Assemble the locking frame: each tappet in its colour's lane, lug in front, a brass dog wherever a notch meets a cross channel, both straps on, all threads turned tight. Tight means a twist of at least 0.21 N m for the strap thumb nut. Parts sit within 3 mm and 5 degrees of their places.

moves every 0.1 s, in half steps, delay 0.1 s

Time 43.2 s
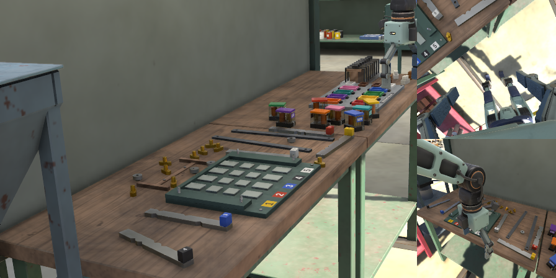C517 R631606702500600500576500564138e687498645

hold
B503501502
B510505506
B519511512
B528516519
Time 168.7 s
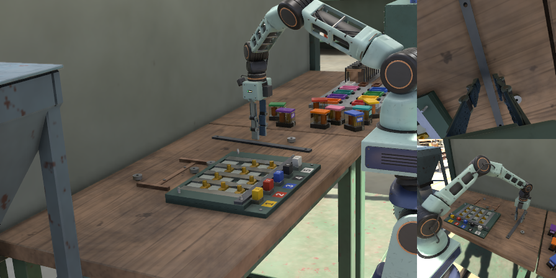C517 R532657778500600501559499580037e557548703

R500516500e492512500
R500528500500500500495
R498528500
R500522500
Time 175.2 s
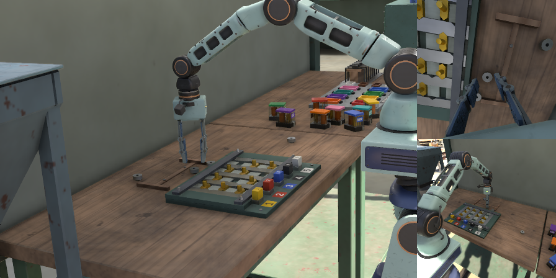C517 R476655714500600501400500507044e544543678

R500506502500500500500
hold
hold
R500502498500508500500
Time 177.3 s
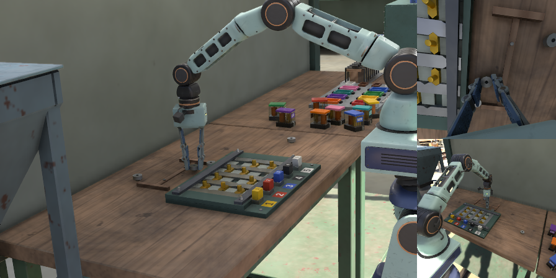C517 R476659714500600501401500513028e543545678

R526450434500472500500
R537474408500458500500e529436454
R542490397500454498500
R542496397500452498500
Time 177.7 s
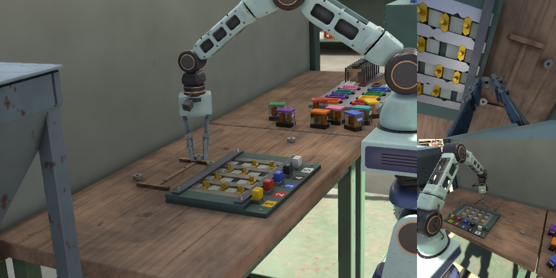C517 R481649701499600501400499493027e550531671

R542500395498452498500
R540500397498452498500
R540500397500452498500
R542500397500452500500
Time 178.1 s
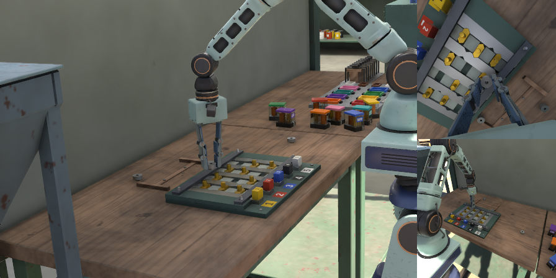C517 R490649678500600501409500458027e556522663

R542500397500454500500
R542500397498454498500
R540500401498454498500e516484465
R537500408500458498500
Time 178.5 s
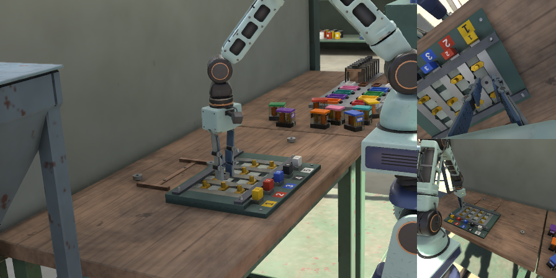C517 R500649655499600501430500428027e561516655

R531502420500468500500
R524506436498480500500
R516510459498490498500
R509512477
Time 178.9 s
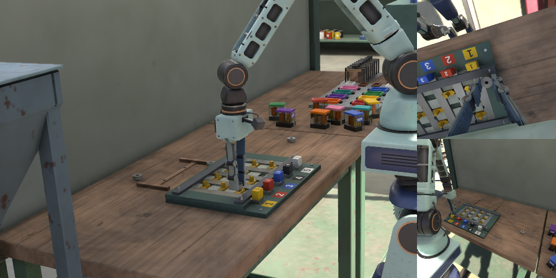C517 R506650637499600501451500413027e564513648

R505510490
hold
hold
hold
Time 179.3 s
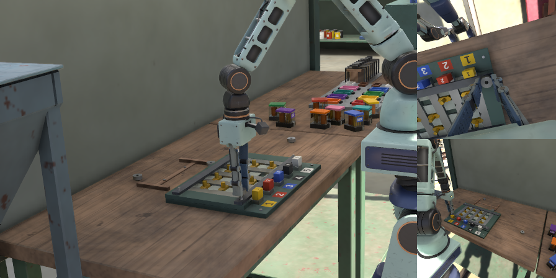C517 R508651634500600500452500412027e563514647

hold
R500500498
R500502498
R498506498
R498510500
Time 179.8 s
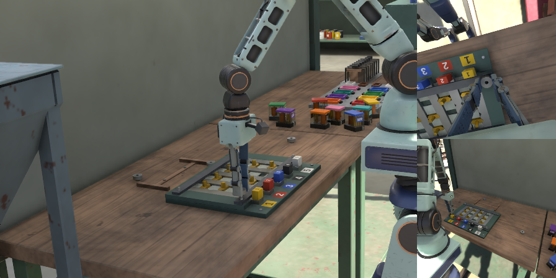C517 R508652634500600500452500412027e563514647

R500510500
R500510500
hold
hold
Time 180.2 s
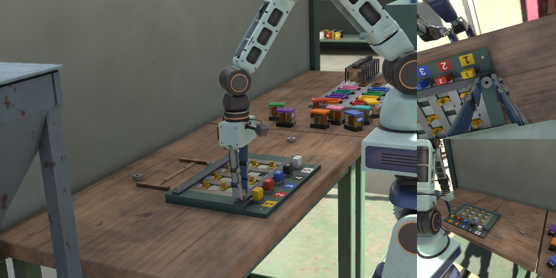C517 R508652634500600500452500412027e562515647

R498508504
R498506504
R496506502
R496506498
R498506496
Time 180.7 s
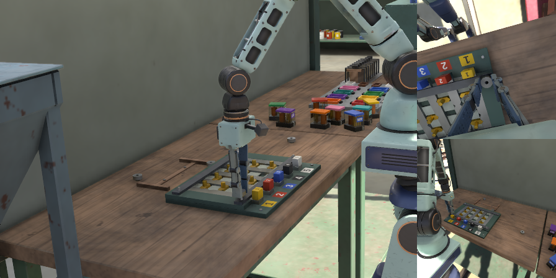C517 R507653634500600500452500412027e562515647

R500506496
R504506496
R506506498
R508506500
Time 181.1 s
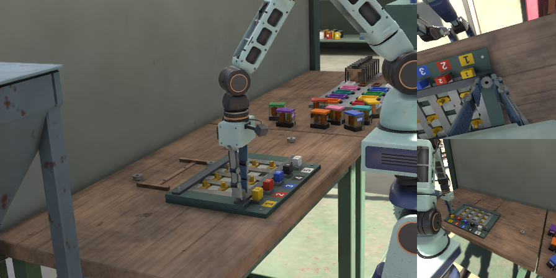C517 R507652634500600500452500412027e562515647

R506506504
R504506506
R500506508
R496504504
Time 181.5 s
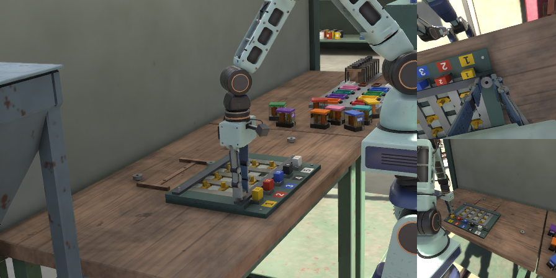C517 R508653634500600500452500412027e562515647

R494500504500500500500
R494500500
R494500498
R496502498
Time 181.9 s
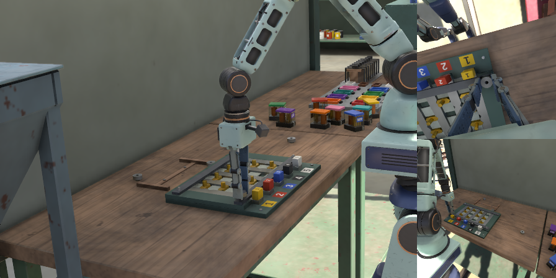C517 R508653634500600500452500412027e562515648

R498504500
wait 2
R498504500500548500500
R498504498500596500500
R498504498502614500500e503500454
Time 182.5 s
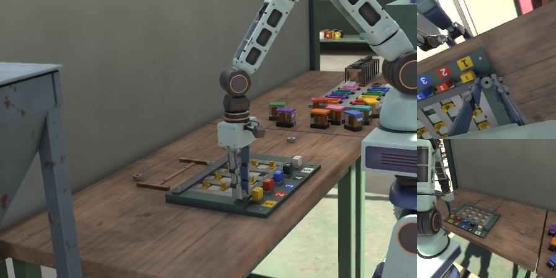C517 R508653634500600499432500427027e562515647

R498504498502616500500
R498504498502616500500
R498504500500616500500
R498504500500616500500e503506456
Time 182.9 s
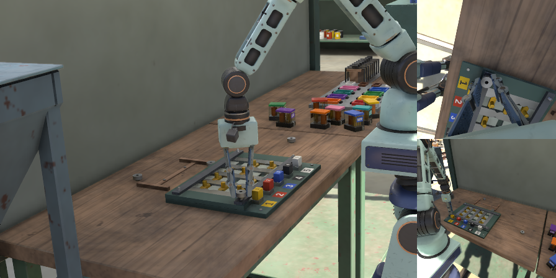C517 R508653634500600500400500505027e563515638

R498504500500616498500
R498504500500616498500
R500504500500608498500
R500500498500568500500
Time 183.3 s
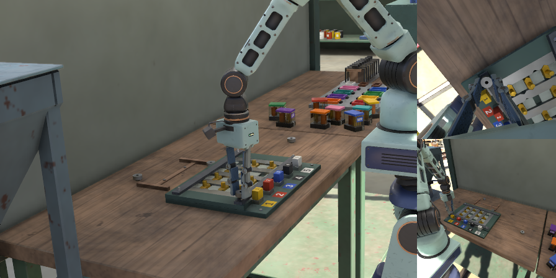C517 R507653634500600500438500579027e564516630

R500494498
R500494498500504500500
hold
hold
R500500500
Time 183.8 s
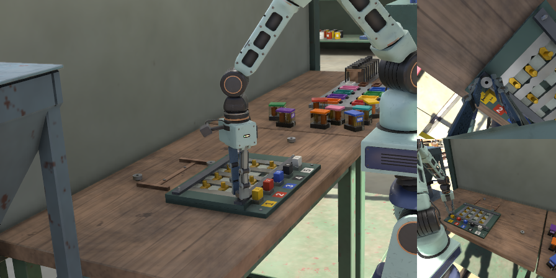C517 R507653634500600500456500590027e564516627

hold
hold
hold
R502500500500500500510
R502500500500500500505
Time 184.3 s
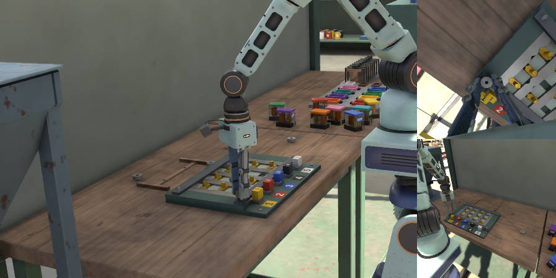C517 R507653634500600500456500590027e564516627

hold
R500500500
R502502498
R506506492
R514508493
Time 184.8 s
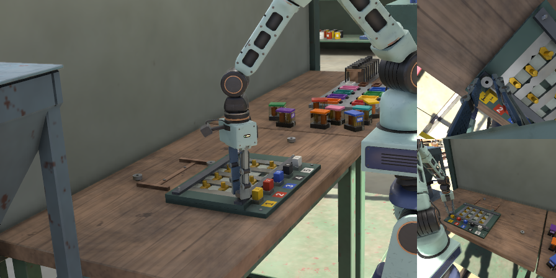C517 R508653634500600500456500590032e564516627

R526508504
R531506514
R519502517
R495500512500500498500
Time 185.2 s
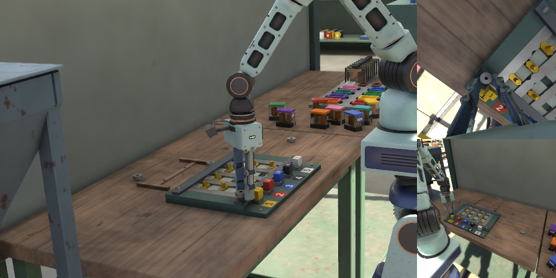C517 R511654635499600500456499590032e566515628

R472500504
R463502492
R457500482
R461500480
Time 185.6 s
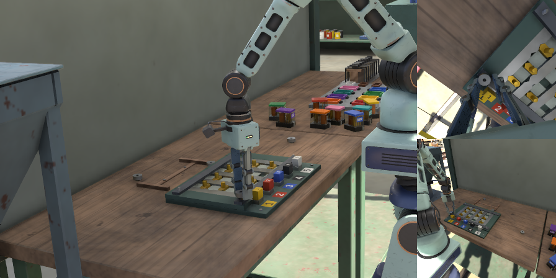C517 R507654635501600500455500589033e562518627

R483500481
R507500486
R528500496
R541500510
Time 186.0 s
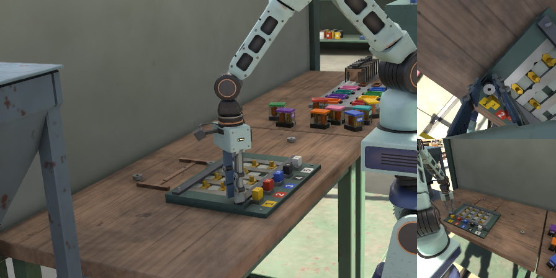C517 R504655632500600501456499590032e562518626

R547500517
R539500518
R517500517
R495500512
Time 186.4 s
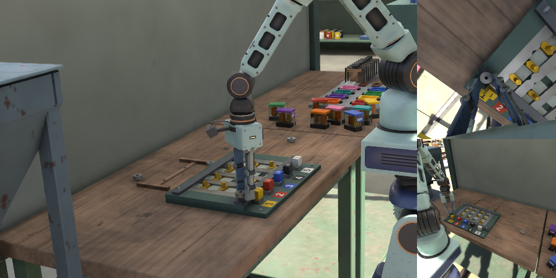C517 R511654635499600501456499590032e566515628

R472500502
R463500490
R455500483
R463500480e489516479
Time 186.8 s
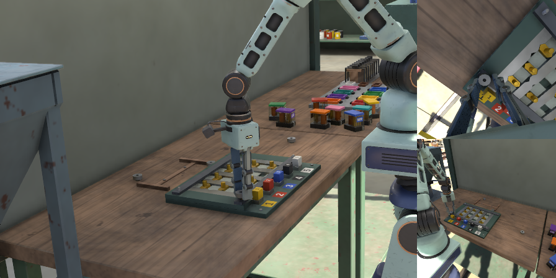C517 R507654635501600500455500590033e562518628

R483500483
R507500486
R528500498
R541500510
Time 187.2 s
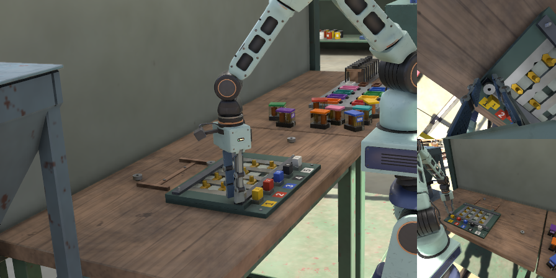C517 R504655632500600500456499590032e562519625

R547500515
R539500518
R517500517
R495500512
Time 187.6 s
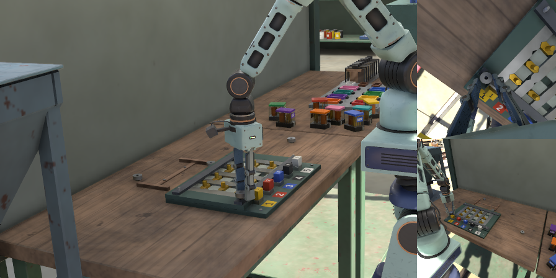C517 R511655635499600501456499590032e566515628

R472500504
R463500490
R455500483
R463500480
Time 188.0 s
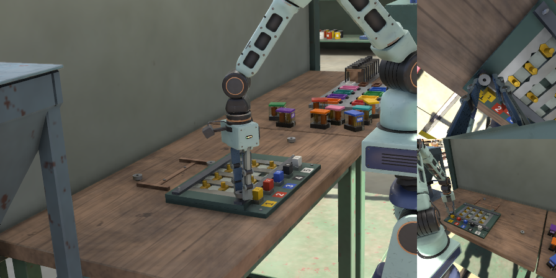C517 R508655635501600500455500589033e563517628

R485498481
R507498486
R528500498
R541502510
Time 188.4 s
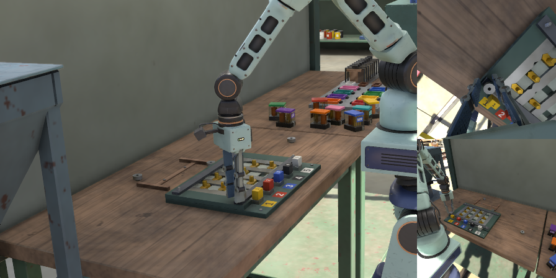C517 R504654631500600501456499590033e562518626

R547502517
R539500518
R517500517
R495500512
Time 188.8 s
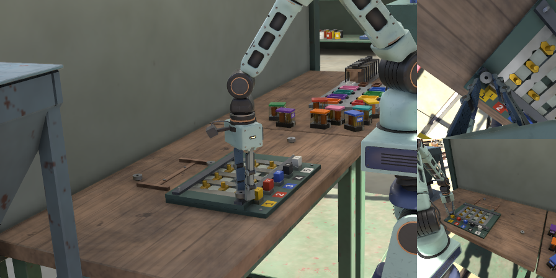C517 R511654635499600501456499590032e566515628

R472500502
R461500490
R455500483
R463500480e491516479
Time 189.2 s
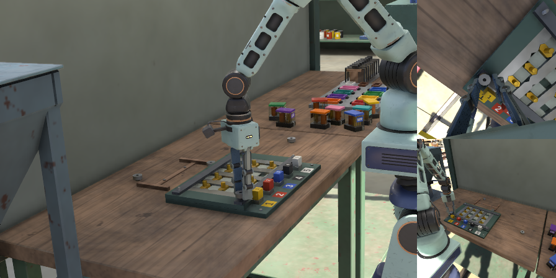C517 R507654635501600500455500590033e562518628

R483500483
R507500486
R530500498
R541500510
